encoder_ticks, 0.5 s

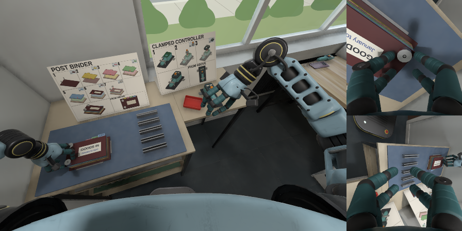R joints 45 53 -35 115 -77 96 124, 390 -145 275, -19 54 -82, -27 78 57, 19, tips 19 -18 131, 19 18 131, -19 18 131, -19 -18 131. L joints 10 107 -54 119 77 -42 -13, 293 466 69, 5 6 -100, -76 65 0, 31, tips 19 24 131, 19 -24 131, -19 -23 131, -19 23 131. Torso joints 821. Base. Camera 123 -2 650, 55 -3 -84, -5 -100 0
2558,2651,1649,3355,1170,3141,3462,19,19,-18,131,19,18,131,-19,18,131,-19,-18,131,2156,3267,1431,3407,2924,1568,1900,31,19,24,131,19,-24,131,-19,-23,131,-19,23,131,821,0,0,2048

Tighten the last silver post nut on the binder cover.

2558,2651,1649,3355,1170,3141,3462,19,19,-18,131,19,18,131,-19,18,131,-19,-18,131,2192,3261,1402,3407,2954,1500,2718,31,19,24,131,19,-23,131,-19,-23,131,-19,23,131,821,0,0,2048
